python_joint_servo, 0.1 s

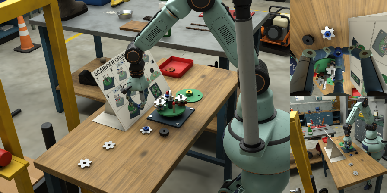R joints -20 19 110 -5 44 62, 416 149 116, 0 -1 -100, 78 -63 0, 18, tips 0 -19 145, 14 9 144, -14 8 144. Torso joints 278. Base. Camera -364 1314 975, 47 -73 -50, -86 -51 -7
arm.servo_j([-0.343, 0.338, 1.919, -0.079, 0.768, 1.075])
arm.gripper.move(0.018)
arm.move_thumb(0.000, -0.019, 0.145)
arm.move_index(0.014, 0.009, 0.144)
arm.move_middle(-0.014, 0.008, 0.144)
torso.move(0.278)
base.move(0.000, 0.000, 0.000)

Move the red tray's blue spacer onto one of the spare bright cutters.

arm.servo_j([-0.434, 0.412, 1.819, -0.081, 0.790, 1.174])
arm.gripper.move(0.004)
arm.move_thumb(0.000, -0.013, 0.143)
arm.move_index(0.006, 0.003, 0.140)
arm.move_middle(-0.005, 0.005, 0.140)
